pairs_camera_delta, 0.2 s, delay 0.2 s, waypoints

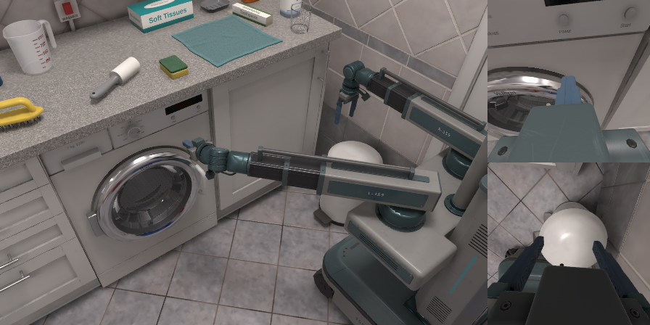R 443 -198 1785, 1 72 69, 81 -41 41, 80. L -205 -69 1445, -53 -25 81, 81 -41 41, 0. Camera 1651, -1 -72 -69

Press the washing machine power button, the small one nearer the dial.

R: position x=+0 y=+0 z=+0 rotation rx=+0.0 ry=+0.0 rz=+0.0 | L: position x=-22 y=-63 z=-14 rotation rx=+11.7 ry=-5.7 rz=+5.7
